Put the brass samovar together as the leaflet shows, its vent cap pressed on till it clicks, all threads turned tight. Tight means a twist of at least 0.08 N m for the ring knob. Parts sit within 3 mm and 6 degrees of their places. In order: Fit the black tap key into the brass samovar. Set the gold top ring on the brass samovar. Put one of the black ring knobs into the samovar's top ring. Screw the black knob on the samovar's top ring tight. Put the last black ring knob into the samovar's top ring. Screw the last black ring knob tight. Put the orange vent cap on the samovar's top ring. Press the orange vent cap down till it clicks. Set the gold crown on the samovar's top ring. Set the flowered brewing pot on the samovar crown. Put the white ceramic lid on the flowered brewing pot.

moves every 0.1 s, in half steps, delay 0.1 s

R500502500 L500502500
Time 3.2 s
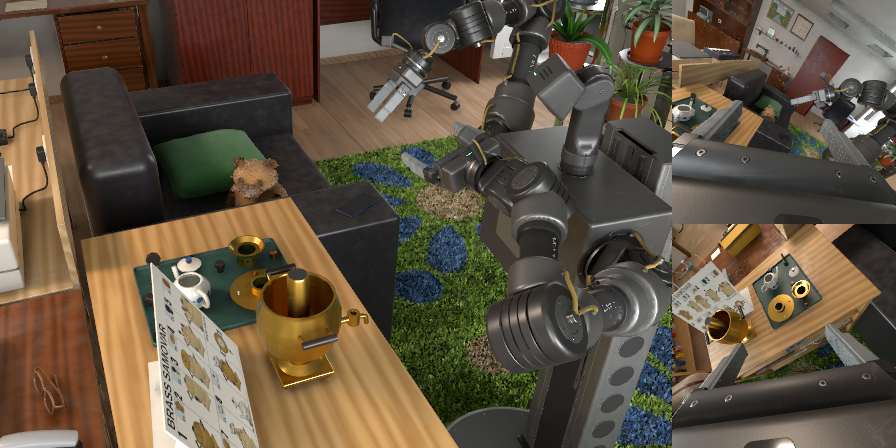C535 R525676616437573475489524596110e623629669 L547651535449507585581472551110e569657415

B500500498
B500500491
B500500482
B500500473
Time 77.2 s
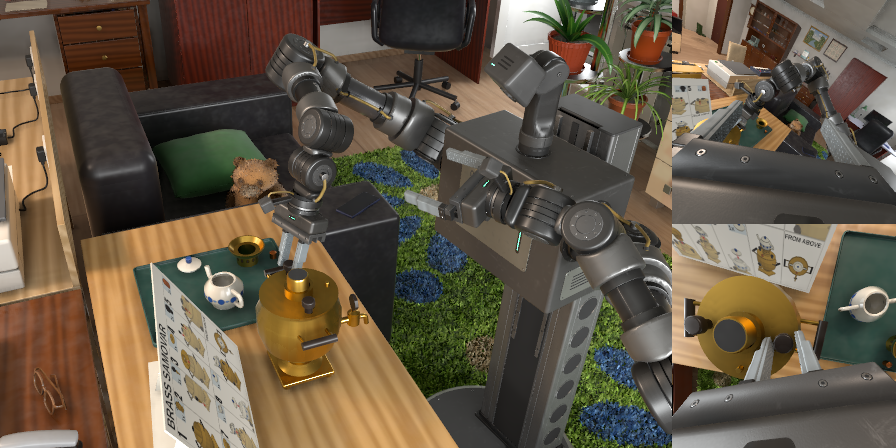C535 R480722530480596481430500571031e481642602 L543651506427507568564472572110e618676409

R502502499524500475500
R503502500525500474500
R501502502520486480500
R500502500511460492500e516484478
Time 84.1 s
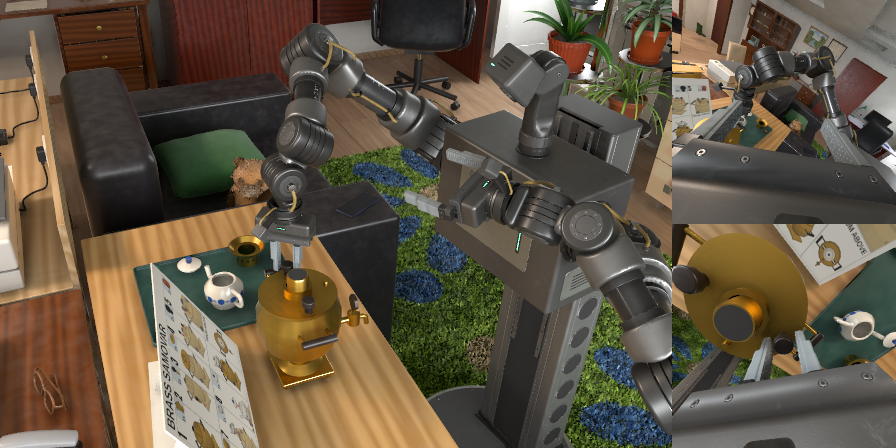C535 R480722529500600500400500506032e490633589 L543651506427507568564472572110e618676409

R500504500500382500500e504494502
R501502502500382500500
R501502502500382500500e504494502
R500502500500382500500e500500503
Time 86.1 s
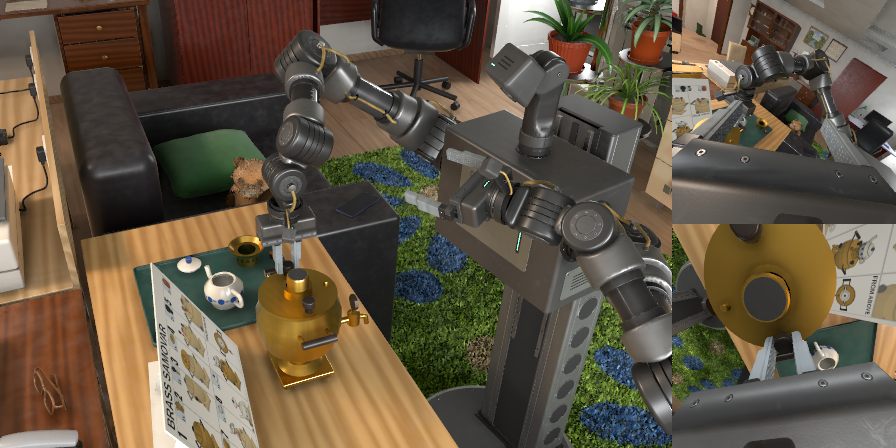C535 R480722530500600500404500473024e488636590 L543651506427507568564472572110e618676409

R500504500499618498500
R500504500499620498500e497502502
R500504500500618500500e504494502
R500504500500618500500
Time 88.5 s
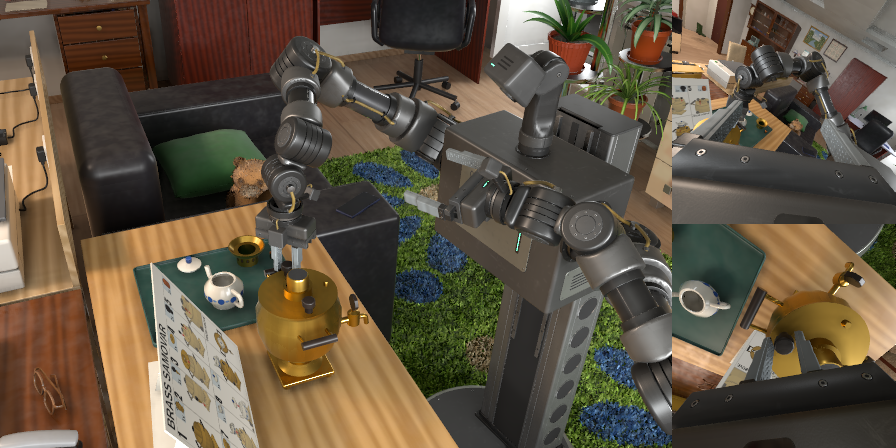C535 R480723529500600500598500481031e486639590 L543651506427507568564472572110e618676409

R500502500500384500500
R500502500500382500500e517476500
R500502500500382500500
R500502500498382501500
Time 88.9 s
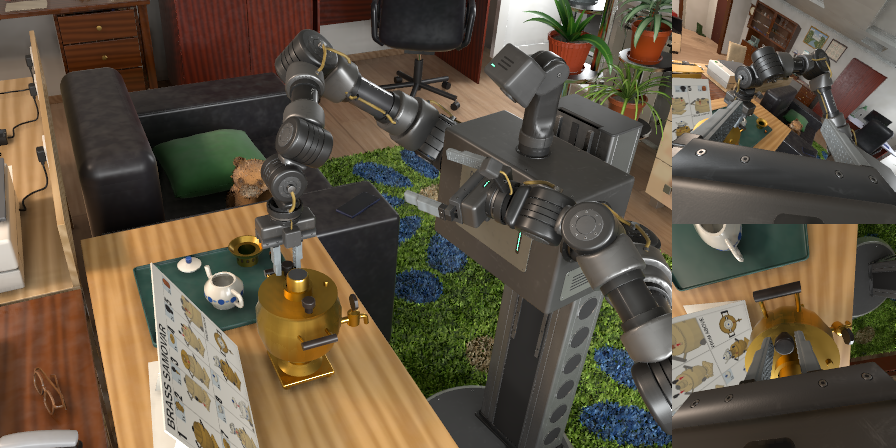C535 R480723529500600500587500549031e488636589 L543651506427507568564472572110e618676409

R501502502500382500500
R501502502500384500500
R500502500500384500500e508488501
R500502500500382500500e498500504
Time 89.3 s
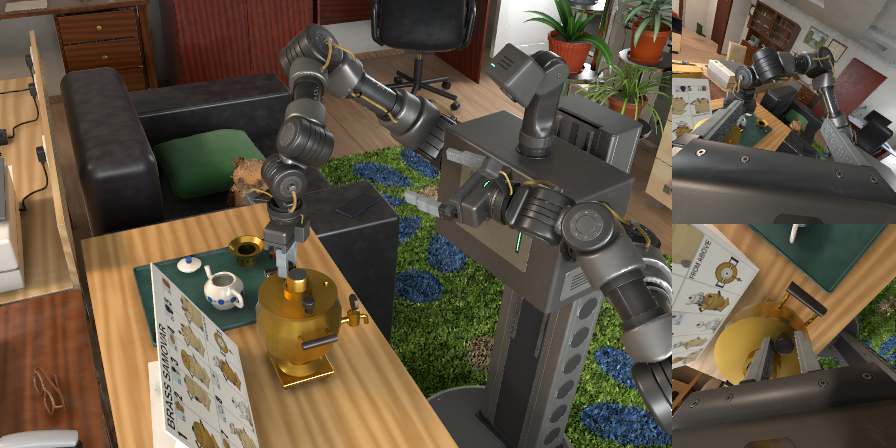C535 R480723530500600500524500597031e491633589 L543651506427507568564472572110e618676409

R500502500500382500500
R500502500500382500500e501498502
R500502500500382500500
R500502500500382500500e504494502
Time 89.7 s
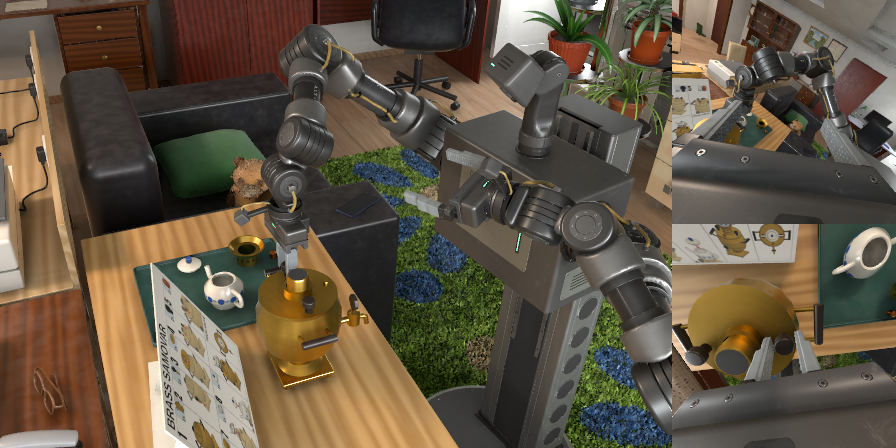C535 R480723529500600500445500584031e490633589 L543651506427507568564472572110e618676409

R500502500500382500500e500498503
R500502500500382500500
R500502500500382500500e504494502
R501502502500382500500
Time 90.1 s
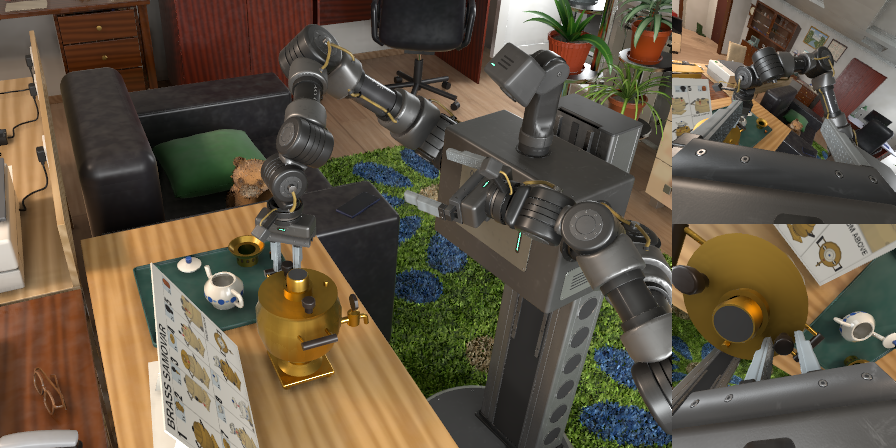C535 R480723529500600500401500516031e490633589 L543651506427507568564472572110e618676409

R501502502500384500500e504494502
R500502500500382500500e501498502
R500502500500384500500
R500502500500382500500e501500502
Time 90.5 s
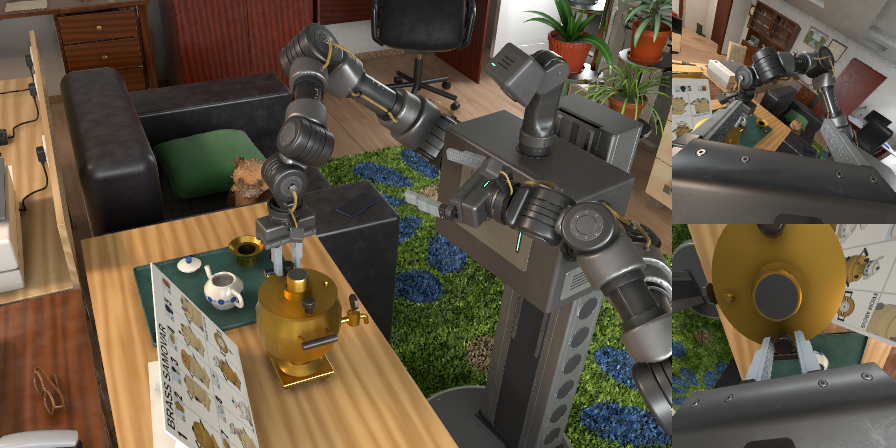C535 R480723529500600500421500439031e491633589 L543651506427507568564472572110e618676409

R500502500500384500500
R500504500502398499500
R500502500500422500500
R501502502500454500500
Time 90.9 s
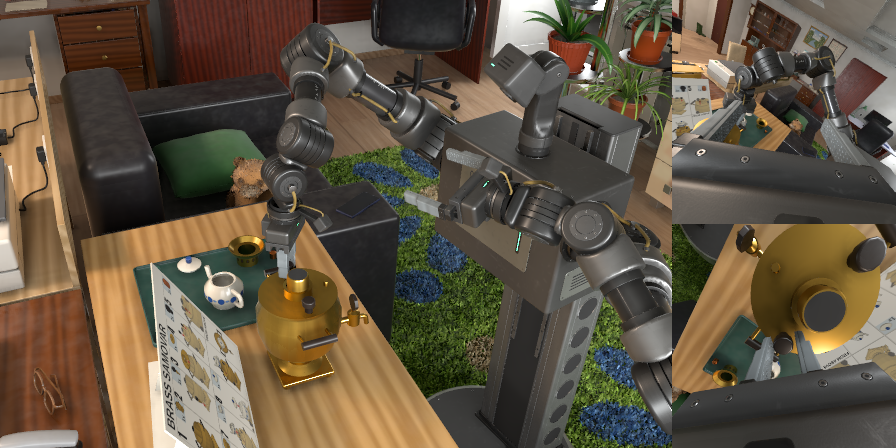C535 R480723529500600500483500402031e491632589 L543651506427507568564472572110e618676409

hold
hold
hold
R500502500500528500477
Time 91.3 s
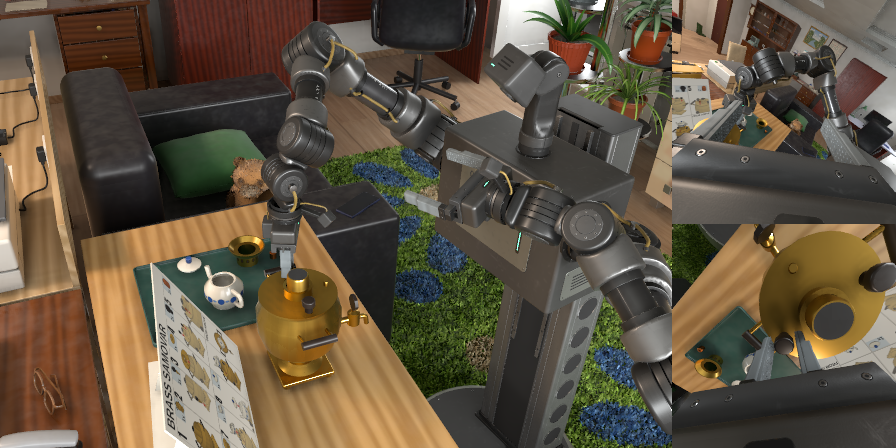C535 R480723530500600500496500400031e492632589 L543651506427507568564472572110e618676409

R500502500500558500500
R500502500500588500500
R500502500500606500500
R500502500500614500500
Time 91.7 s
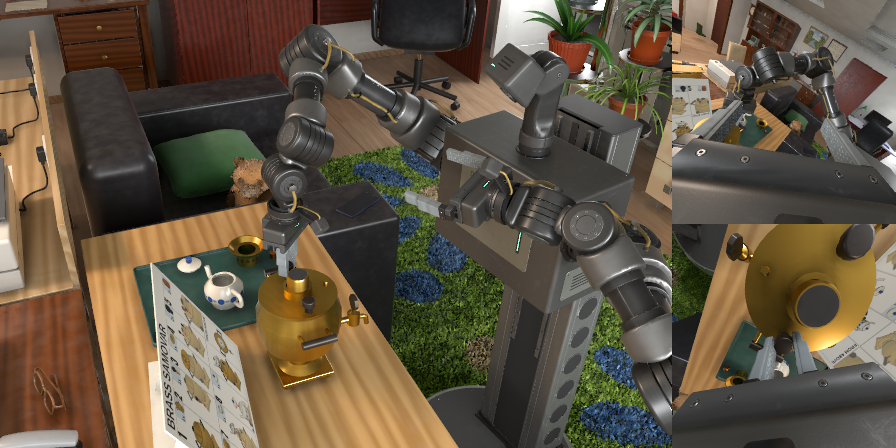C535 R480723529500600500454500411024e490633589 L543651506427507568564472572110e618676409

R500502500500618500500
R500502500500618500500
R500502500500620500500e492510503
R500502500500620500500
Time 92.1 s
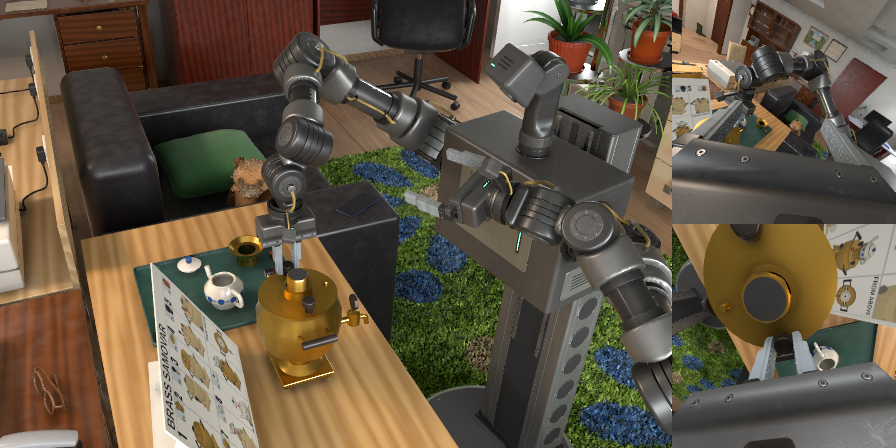C535 R480723530500600500404500472024e487637590 L543651506427507568564472572110e618676409

R500502500500618500500
R500502500500618500500e501498502
R500504500500620500500
R500504500500620500500e503494500
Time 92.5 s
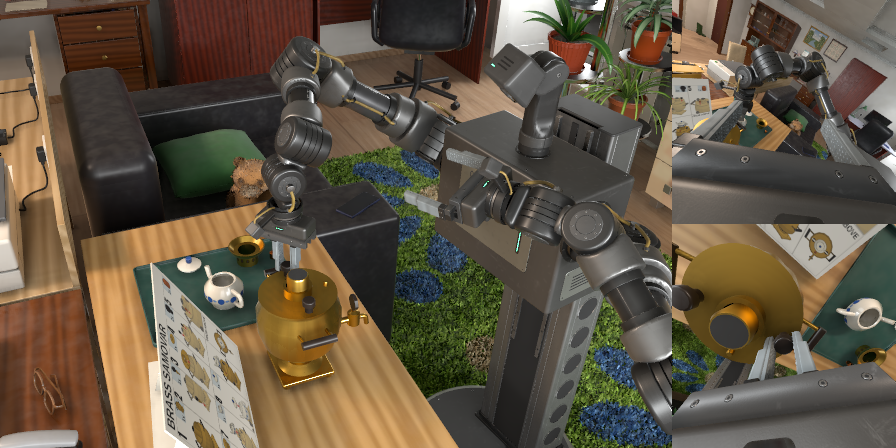C535 R480723530500600500414500551024e485640590 L543651506427507568564472572110e618676409

R500504500500618500500e506490501
R500504500500616500500
R500504500500618500500e504494502
R500504500500618500500e504492502
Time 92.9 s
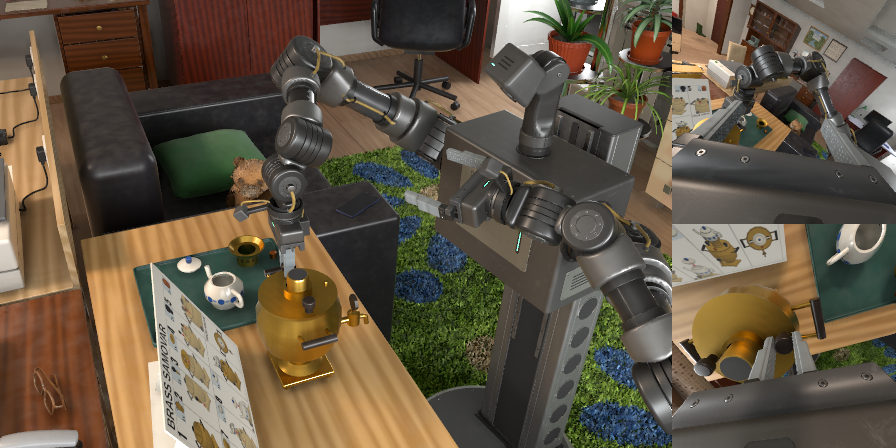C535 R480723530500600500490500599024e485640590 L543651506427507568564472572110e618676409

R500504500500618500500
R500504500500618500500e503494500
R500504500500620500500
R500504500500618500500e501500502
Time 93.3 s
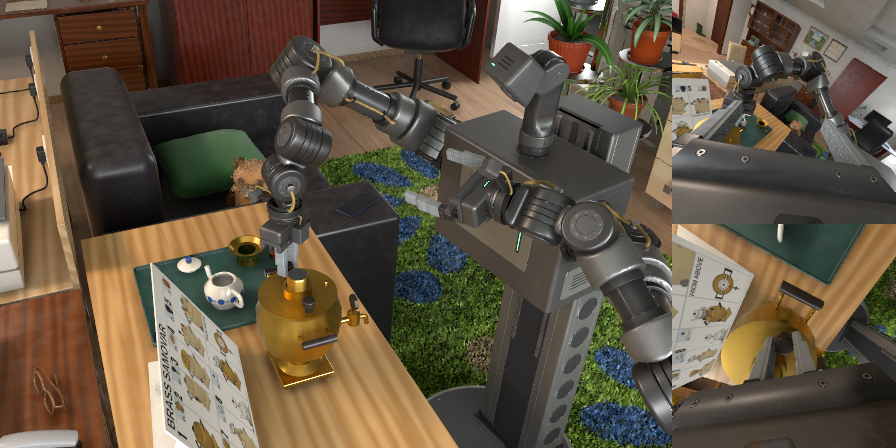C535 R480723530500600500565500576024e485639590 L543651506427507568564472572110e618676409

R500504500500620500500e504494502
R500504500500618500500
R500504500500618500500e501496502
R500504500500618500500e506492501
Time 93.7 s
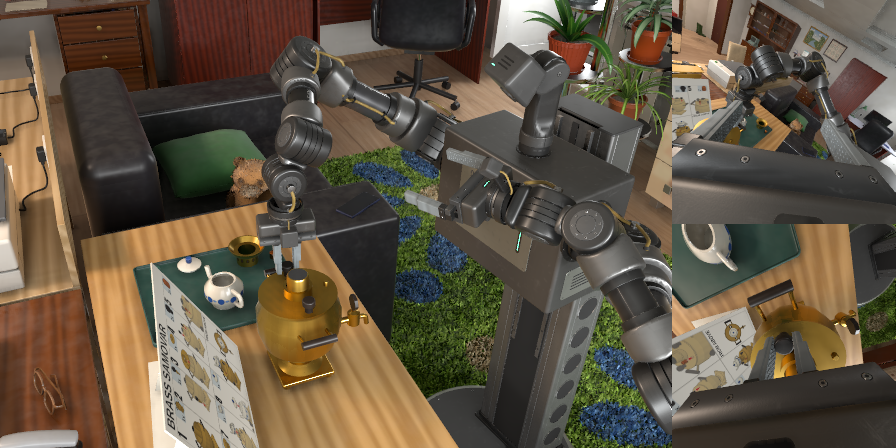C535 R480723530500600500599500514024e485640590 L543651506427507568564472572110e618676409

R500504500500616500500
R500504500500600500500e498502501
R500504500500576500510
R500504500500522500507
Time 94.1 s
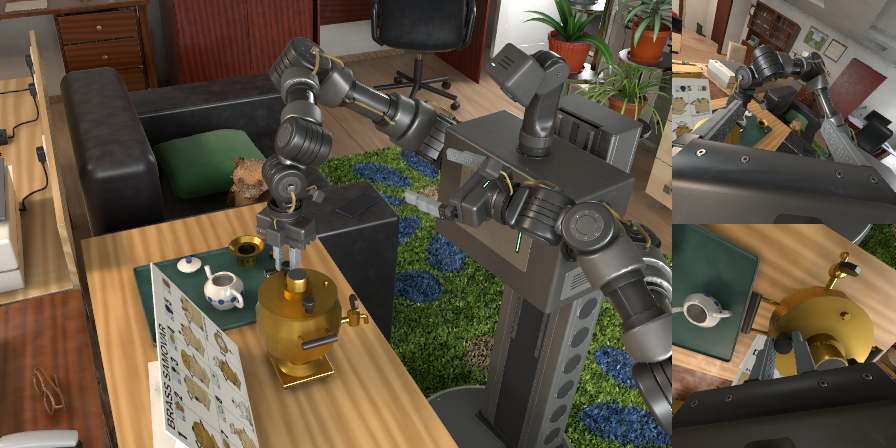C535 R480723530500600500580500440024e485640590 L543651506427507568564472572110e618676409

R500504500500468500500
R500502500500424500500
R500500500500402500500e514478499
R500500500500392500500
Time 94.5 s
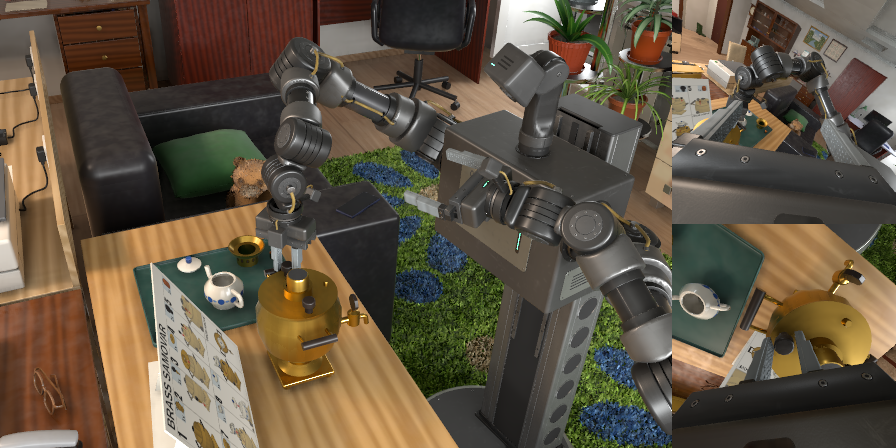C535 R480723529500600500594500467031e485640590 L543651506427507568564472572110e618676409

R500502500500390500500
R500502500500390500500e517478500
R500502500500390500500
R501502502500390500500
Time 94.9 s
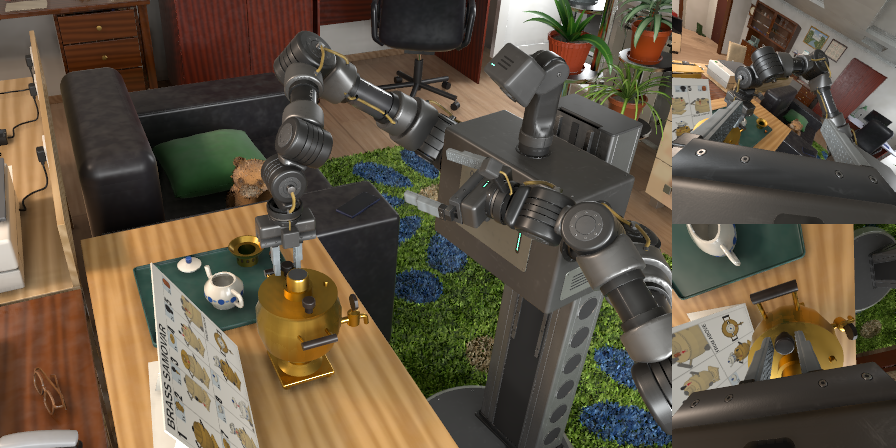C535 R480723529500600500591500541031e487637589 L543651506427507568564472572110e618676409

R501502502500390500500e517476500
R500502500498390501500
R500502500500392500500e507490502
R500502500500390500500
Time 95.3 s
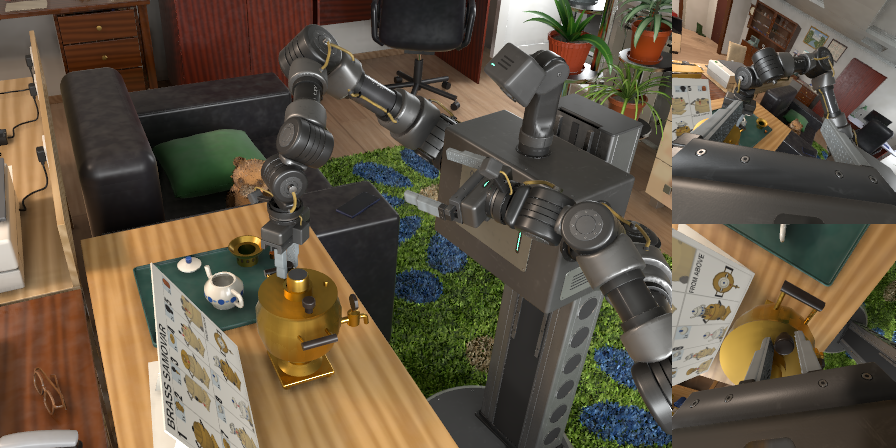C535 R480723530500600500528500596031e490633589 L543651506427507568564472572110e618676409

R500502500500390500500e502496503
R498502501500390500500
R500502500500390500500
R500502500500390500500e500498503
